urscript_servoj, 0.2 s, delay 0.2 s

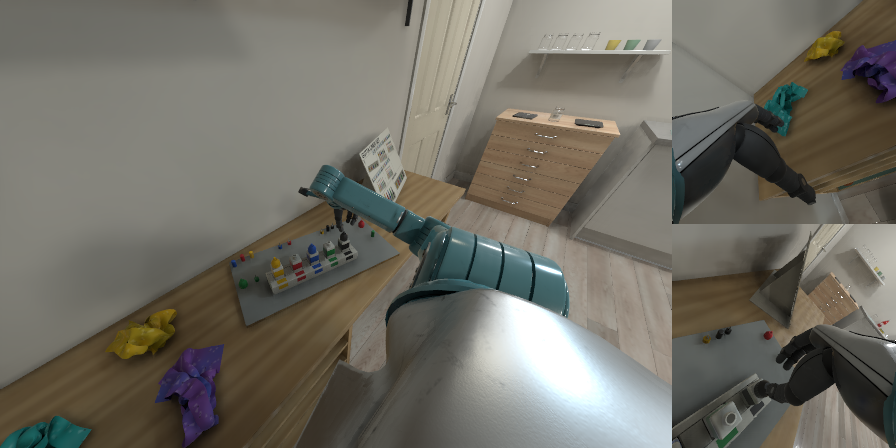R joints 10 56 10 105 20 -114 90, 373 -589 920, 0 0 -100, -13 -99 0, 33, tips 15 23 124, 24 71 125, 6 71 125. L joints 12 9 -17 144 0 -114 19, 374 179 914, -6 0 -100, -100 0 6, 96, tips 15 12 123, 21 -106 124, 4 -106 125. Torso joints 301. Base. Head -60 38. Camera 114 -75 1370, 39 -68 -61, -87 -50 0
servoj([0.1808, 0.9856, 0.1675, 1.8299, 0.3438, -1.9931, 1.5732]) # right
rq_move(167) # right
set_thumb([0.015, 0.023, 0.124]) # right
set_index([0.024, 0.071, 0.125]) # right
set_middle([0.006, 0.071, 0.125]) # right
servoj([0.2123, 0.1604, -0.2925, 2.5108, -0.0058, -1.9859, 0.3291]) # left
rq_move(0) # left
set_thumb([0.015, 0.012, 0.123]) # left
set_index([0.021, -0.106, 0.124]) # left
set_middle([0.004, -0.106, 0.125]) # left
set_torso([0.301])
set_base([0.000, 0.000, 0.0000])
set_head([-1.0484, 0.6619])

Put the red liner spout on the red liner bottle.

servoj([0.0046, 1.0541, 0.3489, 1.7222, 0.4451, -1.6666, 1.2721]) # right
rq_move(165) # right
set_thumb([0.015, 0.022, 0.124]) # right
servoj([0.2140, 0.1597, -0.2924, 2.5116, -0.0057, -1.9879, 0.3288]) # left
